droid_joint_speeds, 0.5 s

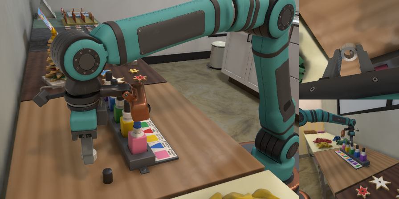R joints -26 21 77 0 81 -158, 791 352 93, 0 0 -100, 7 -100 0, 32. Base. Camera 717 821 454, -11 -89 -44, -99 12 2

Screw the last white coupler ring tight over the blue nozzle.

[0.05, -0.33, 0.25, -0.01, 0.10, -0.28, 0.80, 0.000, 0.000, 0.000]
